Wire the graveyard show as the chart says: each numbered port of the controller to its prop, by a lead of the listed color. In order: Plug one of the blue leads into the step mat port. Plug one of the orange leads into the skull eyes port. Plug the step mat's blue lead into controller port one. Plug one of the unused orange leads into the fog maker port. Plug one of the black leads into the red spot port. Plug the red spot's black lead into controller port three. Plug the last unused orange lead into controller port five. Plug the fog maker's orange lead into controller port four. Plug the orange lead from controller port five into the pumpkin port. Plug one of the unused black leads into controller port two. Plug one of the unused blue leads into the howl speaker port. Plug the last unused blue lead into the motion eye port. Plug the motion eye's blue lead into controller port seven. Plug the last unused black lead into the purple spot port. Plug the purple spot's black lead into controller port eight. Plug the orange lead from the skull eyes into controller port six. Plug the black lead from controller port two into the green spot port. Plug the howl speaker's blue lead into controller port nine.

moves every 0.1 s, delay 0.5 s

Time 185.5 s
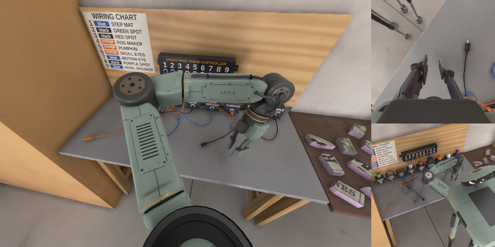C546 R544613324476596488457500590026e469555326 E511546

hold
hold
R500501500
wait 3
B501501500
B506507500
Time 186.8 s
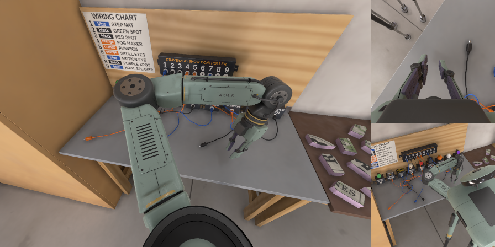C546 R544614325476596488456500590026e468556326 E511546

B523530500
B519525500
B513516501
B506507501
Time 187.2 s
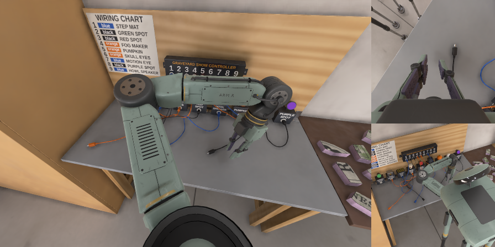C546 R545614325476596488456500590026e469556326 E511546

hold
hold
hold
hold
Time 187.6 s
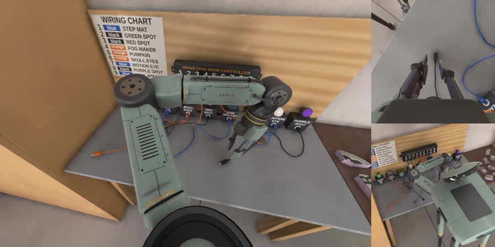C546 R545614324477596488456501590026e469556325 E511546

hold
hold
E493503
E474512
